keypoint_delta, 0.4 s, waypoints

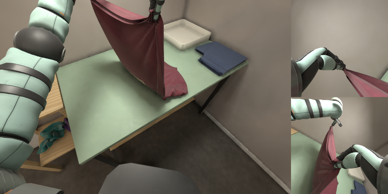R 22 123 358, -22 96 15, -27 -21 94, 0, tips 11 34 106, 19 44 106, 6 47 107. L -252 124 662, -24 88 41, 30 46 -83, 0, tips 10 -40 104, 18 -38 104, 3 -43 107. Base. Camera 540, -2 81 58, 100 2 0

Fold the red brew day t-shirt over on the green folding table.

R504499503501501500501501500t506538480i496477487m498485492 L505499502500500499498496506t507468482i496518489m501514492 B496503500
